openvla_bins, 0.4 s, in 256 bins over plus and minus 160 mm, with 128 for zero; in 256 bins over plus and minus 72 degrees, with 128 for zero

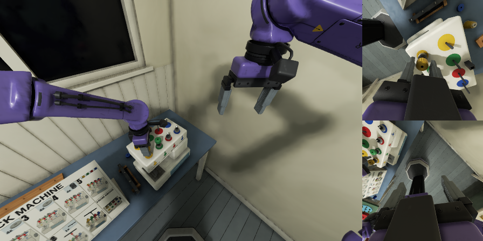R 160 -34 326, 0 73 68, 100 -2 2, 94. L -152 125 536, 0 73 68, -13 -68 72, 40. Base. Camera 1465, 0 -73 -68

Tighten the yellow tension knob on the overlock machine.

128 128 128 128 128 128 255 128 128 128 128 105 106 110 128 128 128
